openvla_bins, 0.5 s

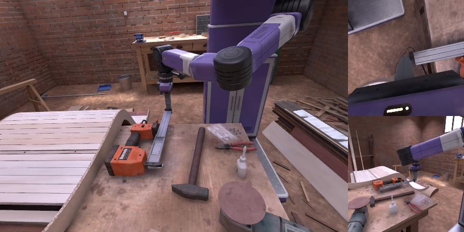R -27 -44 864, 6 84 53, -12 53 -84, 0. Camera 465, -7 -85 -53

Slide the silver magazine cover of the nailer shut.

120 161 76 128 128 128 0
